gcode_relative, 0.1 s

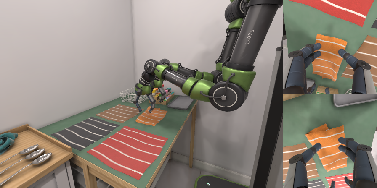R 511 -86 864, -9 0 -100, -99 14 9, 44, tips 0 -31 145, 12 30 147, -12 30 146. L 511 108 863, -9 0 -100, 99 12 -8, 44, tips 0 31 145, 12 -30 147, -12 -30 147. Base. Camera 209 728 1127, 45 -86 -25, -89 -45 -4

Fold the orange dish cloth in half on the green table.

T1 G91 G1 X-6.3 Y0.3 Z-6.2 A-0.1 B-0.6 C1.1 S40.2
T1 M100 (thumb) 0.0 -3.0 1.0
T1 M100 (index) 0.0 2.0 1.0
T1 M100 (middle) 0.0 3.0 2.0
T2 G91 G1 X-6.6 Y-4.8 Z-6.4 A-0.1 B-1.1 C-1.1 S42.1
